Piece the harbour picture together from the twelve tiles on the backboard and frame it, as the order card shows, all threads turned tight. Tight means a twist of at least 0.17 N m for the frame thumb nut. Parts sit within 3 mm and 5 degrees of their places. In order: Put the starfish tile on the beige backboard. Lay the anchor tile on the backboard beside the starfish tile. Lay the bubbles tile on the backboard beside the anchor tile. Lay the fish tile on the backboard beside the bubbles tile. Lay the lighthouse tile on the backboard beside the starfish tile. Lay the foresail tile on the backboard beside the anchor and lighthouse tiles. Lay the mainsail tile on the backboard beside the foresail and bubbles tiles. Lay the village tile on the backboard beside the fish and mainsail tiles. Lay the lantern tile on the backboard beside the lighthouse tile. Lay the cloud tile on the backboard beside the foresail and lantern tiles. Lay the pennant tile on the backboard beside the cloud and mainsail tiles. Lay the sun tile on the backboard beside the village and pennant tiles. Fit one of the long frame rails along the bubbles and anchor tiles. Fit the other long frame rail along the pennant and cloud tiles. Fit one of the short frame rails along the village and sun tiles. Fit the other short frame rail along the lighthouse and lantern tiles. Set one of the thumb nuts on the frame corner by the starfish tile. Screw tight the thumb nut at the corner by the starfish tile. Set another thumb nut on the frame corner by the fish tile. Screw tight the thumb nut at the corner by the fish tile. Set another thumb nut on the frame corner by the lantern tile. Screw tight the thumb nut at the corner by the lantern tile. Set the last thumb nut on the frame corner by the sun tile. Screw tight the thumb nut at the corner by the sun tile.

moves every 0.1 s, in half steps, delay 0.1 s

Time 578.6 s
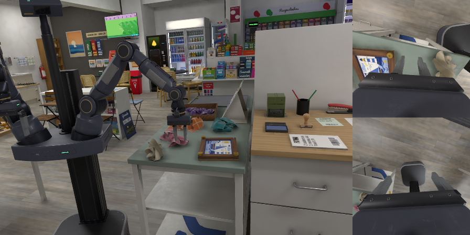C517 R338576466500600500400500498110e295495528 L496619531500600500402500520035e441509554

B470498477
B478498483
B486498489
hold
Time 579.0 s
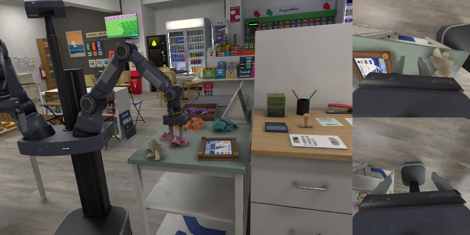C517 R331576476500600500400500503110e292495538 L493619533500600500403500525035e439509558

B497500499
B496501500
B491502499
B487502499
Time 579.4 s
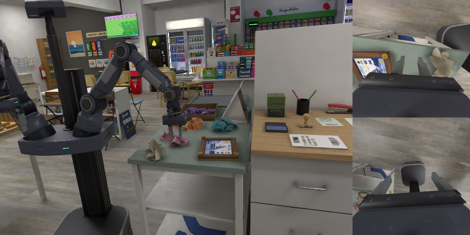C517 R331576477500600500400500504110e292495542 L493619534500600500403500526035e439509560

B483502499
B480503498
B477504497
B473504497
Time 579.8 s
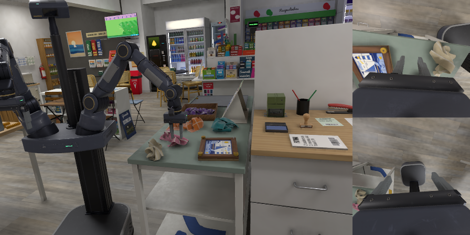C517 R332576485500600500400500504110e292495548 L493619540500600500403500526035e439509565

B470504497
B467505496
B464505496
B461506496
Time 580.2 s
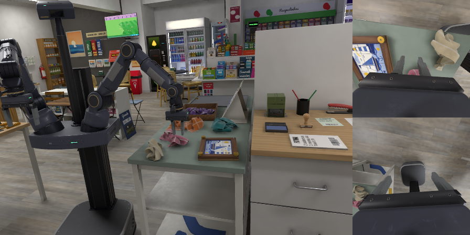C517 R333576500500600500400500505110e295495565 L496619553500600500404500527035e442509580

B457506495
B454507495
B451507495
B448508494
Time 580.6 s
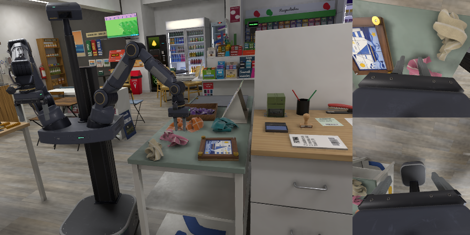C517 R335576519500600500400500507110e298495584 L499619570500600500404500528035e446509597

B445508494
B443509494
B441509494
B438510493
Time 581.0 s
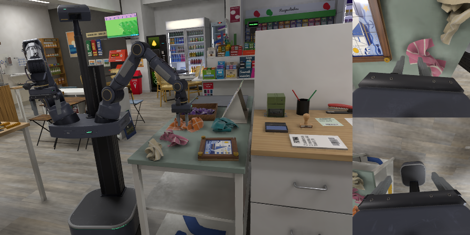C517 R339576542500600500400500509110e303495609 L503619591500600500405500530035e450509619

B436510493
B434510493
B431510492
B431510492
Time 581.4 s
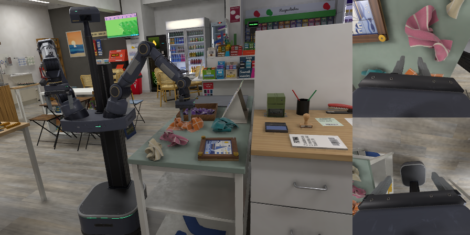C517 R343576570500600500401500511110e308495637 L508619615500600500405500532035e456509644

B430511492
B429511492
B427511492
B425511492
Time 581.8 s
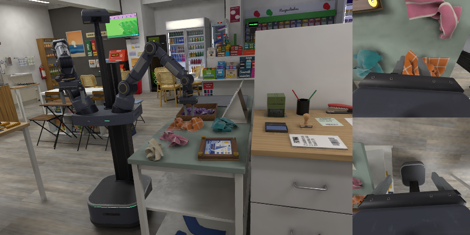C517 R348576596500600500401500513110e314495660 L514619637500600500406500534035e462509664

L498498503 B424511492
B425511492
B423512492
B421513491
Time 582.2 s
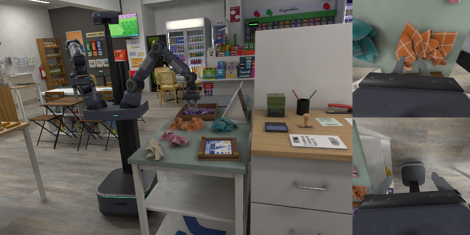C517 R355576631500600500401500516110e324495700 L522619668500600500407500537035e472509700

B421512491
B423512491
B423512492
B424512492
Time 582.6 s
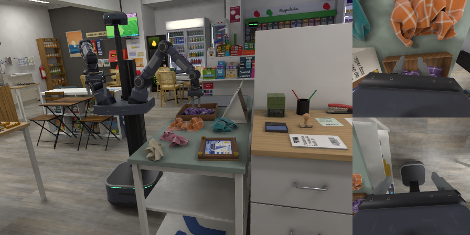C517 R362576660500600500402500518110e331495725 L530619693500600500408500539035e479509723

B422511492
B424511491
B424511491
B425512492
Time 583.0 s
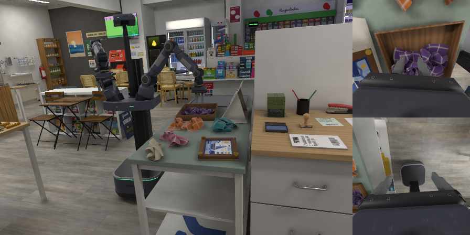C517 R370576692500600500402500520110e340495758 L538619721500600500409500541035e488509751

B425512492
B427511492
B429510492
B430511492
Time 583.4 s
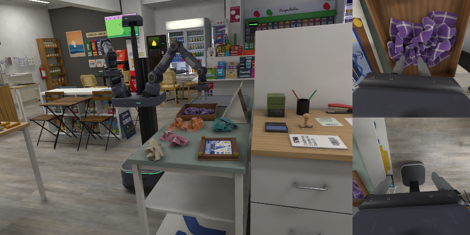C517 R379576725500600500403500523110e353495796 L549619750500600500410500544035e501509785

B433511493
B434510493
B436509493
B439509493
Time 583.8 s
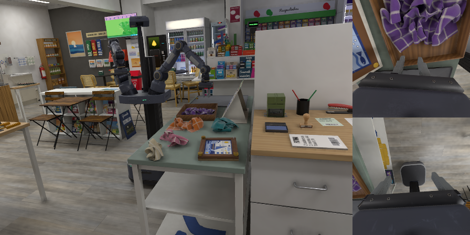C517 R387576750500600500403500525110e361495817 L557619770500600500411500545035e508509804

B441509493
B443509494
B445508494
B447508494
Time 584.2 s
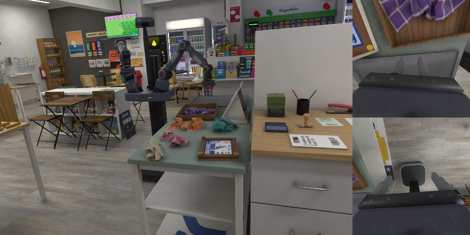C517 R395576773500600500404500527110e370495842 L565619791500600500412500547035e517509826

B451507495
B454507495
B457506495
B459506495
